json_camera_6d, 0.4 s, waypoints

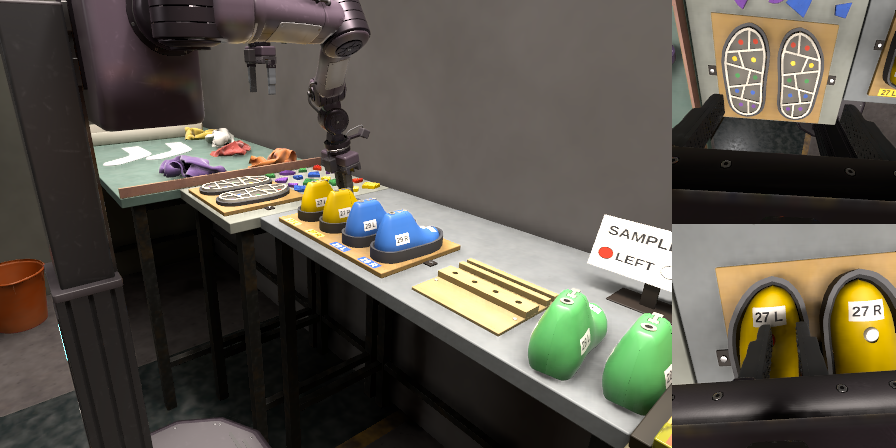R 28 -88 1259, 17 86 47, 59 29 -75, 22. L -222 -406 1369, 1 94 35, 59 28 -76, 110. Base. Camera 430, 0 -94 -35
{"right": {"position": [0.028, -0.088, 1.259], "rotation": [0.785, -0.411, 0.463, 0.595, 0.293, -0.749], "gripper": 0.022}, "left": {"position": [-0.222, -0.406, 1.369], "rotation": [0.809, -0.211, 0.548, 0.587, 0.283, -0.758], "gripper": 0.110}, "base": [0.000, 0.000, 0.000]}

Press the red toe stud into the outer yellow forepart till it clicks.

{"right": {"position": [0.028, -0.088, 1.258], "rotation": [0.785, -0.399, 0.474, 0.596, 0.279, -0.753], "gripper": 0.022}, "left": {"position": [-0.219, -0.405, 1.374], "rotation": [0.810, -0.208, 0.549, 0.587, 0.282, -0.759], "gripper": 0.110}, "base": [0.000, 0.000, 0.000]}
